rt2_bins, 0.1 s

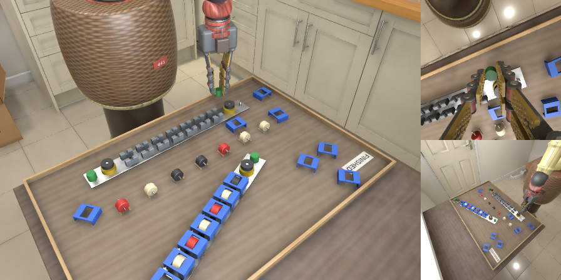R 441 -6 71, 0 0 -100, 57 82 0, 19. Base. Camera 940 -641 599, -48 57 -67, 78 63 -2

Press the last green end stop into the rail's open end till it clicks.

0 141 135 127 127 127 105 255 128 128 128
